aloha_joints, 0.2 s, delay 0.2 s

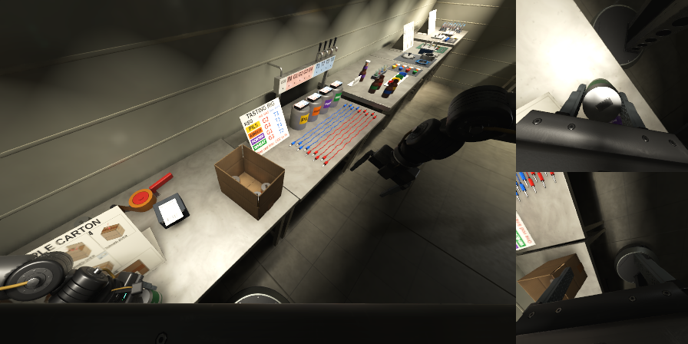R joints 115 61 -120 119 -64 3 14, 474 -369 333, 18 16 -97, -71 -66 -24, 110. L joints 57 80 -122 135 -30 -30 23, 164 353 111, -5 -27 -96, -99 12 1, 57. Torso joints 877. Base. Head 0 50. Camera 126 0 789, 64 0 -77, 0 -100 0
[1.001, 1.392, -2.124, 2.358, -0.528, -0.520, 0.406, 0.52, 2.015, 1.068, -2.102, 2.082, -1.114, 0.059, 0.246, 1.00, 0.877, 0.000, 0.000, 0.000, 0.001, 0.873]

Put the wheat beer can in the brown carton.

[1.224, 1.305, -1.954, 2.330, -0.778, -0.163, 0.898, 0.47, 2.014, 1.070, -2.102, 2.081, -1.114, 0.060, 0.243, 1.00, 0.877, 0.000, 0.000, 0.000, -0.001, 0.873]
